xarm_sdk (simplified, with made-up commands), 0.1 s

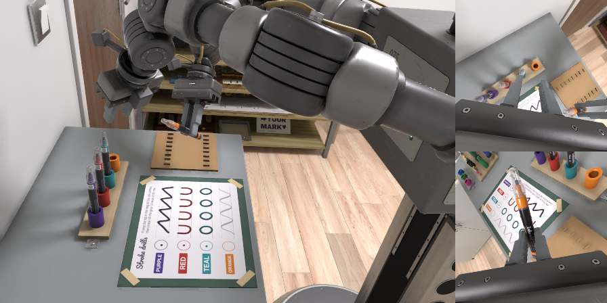R 527 -149 1000, 20 65 -73, 77 -56 -29, 14. L 675 -71 1087, 33 -38 -86, -75 -66 0, 30. Base. Camera 573 623 1481, -15 -81 -57, -99 12 9
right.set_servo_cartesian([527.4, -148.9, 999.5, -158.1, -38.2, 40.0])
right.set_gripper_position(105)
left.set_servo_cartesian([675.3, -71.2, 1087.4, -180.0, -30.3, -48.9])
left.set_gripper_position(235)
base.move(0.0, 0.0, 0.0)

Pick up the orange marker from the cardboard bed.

right.set_servo_cartesian([535.5, -113.0, 1006.9, -154.8, -54.5, 44.1])
right.set_gripper_position(0)
left.set_servo_cartesian([624.4, -55.3, 1112.2, -180.1, -30.2, -48.9])
base.move(0.1, 0.0, 0.0)
